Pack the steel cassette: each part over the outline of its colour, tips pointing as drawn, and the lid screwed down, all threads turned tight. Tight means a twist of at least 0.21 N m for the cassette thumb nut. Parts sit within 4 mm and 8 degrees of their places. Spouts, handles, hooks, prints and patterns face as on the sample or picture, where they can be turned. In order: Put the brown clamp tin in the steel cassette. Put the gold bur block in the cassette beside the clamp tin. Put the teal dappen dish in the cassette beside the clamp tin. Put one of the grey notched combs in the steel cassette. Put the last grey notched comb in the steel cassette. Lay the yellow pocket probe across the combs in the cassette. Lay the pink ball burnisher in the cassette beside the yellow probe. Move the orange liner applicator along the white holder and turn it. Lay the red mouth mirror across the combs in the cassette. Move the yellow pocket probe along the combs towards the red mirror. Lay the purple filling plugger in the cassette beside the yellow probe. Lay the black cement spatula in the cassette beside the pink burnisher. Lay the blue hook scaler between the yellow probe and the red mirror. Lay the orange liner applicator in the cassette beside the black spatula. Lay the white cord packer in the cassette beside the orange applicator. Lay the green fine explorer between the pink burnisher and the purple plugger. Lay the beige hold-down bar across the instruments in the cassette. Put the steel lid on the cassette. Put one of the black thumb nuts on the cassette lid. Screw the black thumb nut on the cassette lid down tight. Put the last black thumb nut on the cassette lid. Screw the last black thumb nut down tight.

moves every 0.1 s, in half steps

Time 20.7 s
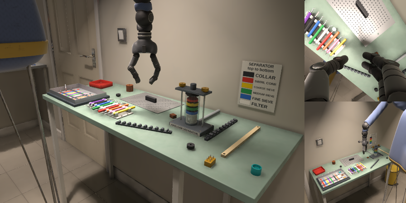C518 R492555512500600500600500496040t500468677i515530678m485530678e534392446

hold
Re501498506
hold
Re502500504
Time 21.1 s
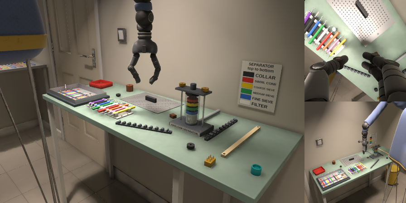C518 R492554513500600500600500496040t500468677i515530678m485530678e534391447

hold
hold
hold
hold
hold
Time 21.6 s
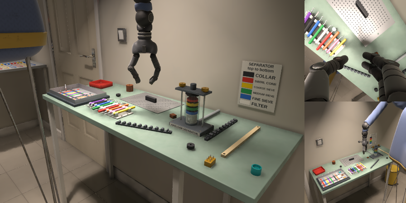C518 R492554512500600500600500496040t500468677i515530678m485530678e534391447

hold
R506504497500496500500t500501500i500499500m500499500e515522492
R517516494500490500500e538546478
R535530488500484500500e551566468
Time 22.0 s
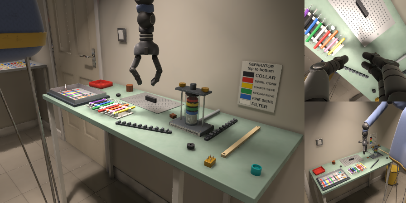C518 R495557512500600500600500501038t500469677i515529678m485529678e538395445

R546542483500478500500e547564469
R558554480500470500500
R566562477500466500500
R568566475500464500500
